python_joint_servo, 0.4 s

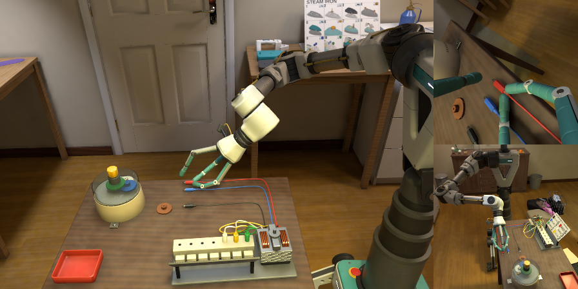R joints 67 41 -74 113 -152 76 67, 647 -74 9, 71 6 -71, -70 -6 -71, 28, tips 0 -47 200, 8 1 196, -7 1 196. Torso joints 288. Camera 506 773 719, 6 -83 -56, -100 -5 -4
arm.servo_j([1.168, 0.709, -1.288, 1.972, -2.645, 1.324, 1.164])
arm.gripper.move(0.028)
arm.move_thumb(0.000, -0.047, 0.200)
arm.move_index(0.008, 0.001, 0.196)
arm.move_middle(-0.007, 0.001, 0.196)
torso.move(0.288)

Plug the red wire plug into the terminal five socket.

arm.servo_j([1.174, 0.710, -1.284, 1.979, -2.637, 1.333, 1.163])
arm.gripper.move(0.013)
arm.move_index(0.000, 0.003, 0.194)
arm.move_middle(0.002, 0.001, 0.193)
